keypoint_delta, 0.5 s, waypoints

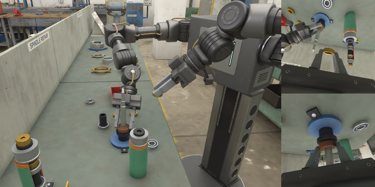R -56 463 662, -10 69 -72, 99 4 -10, 45. L 59 275 585, -71 71 7, -10 0 -100, 30. Base. Camera 1353, 1 44 90, 100 -2 0

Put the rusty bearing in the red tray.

R501487496512510508493506509 L502499502502500529496500470 B500500500
